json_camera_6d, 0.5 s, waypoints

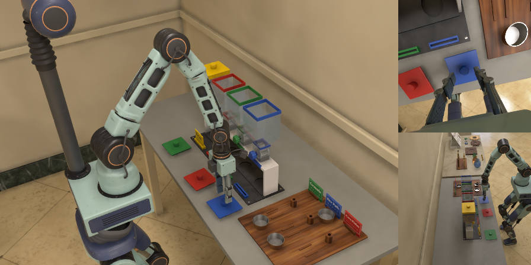R 93 227 1639, 7 82 56, 45 47 -76, 54. Base. Camera 1945, -8 -82 -57
{"arm": {"position": [0.093, 0.227, 1.639], "rotation": [0.890, -0.309, 0.336, 0.451, 0.474, -0.757], "gripper": 0.054}, "base": [0.000, 0.000, 0.000]}

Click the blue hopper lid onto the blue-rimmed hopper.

{"arm": {"position": [0.096, 0.259, 1.663], "rotation": [0.885, -0.314, 0.343, 0.459, 0.478, -0.749], "gripper": 0.054}, "base": [0.000, 0.000, 0.000]}
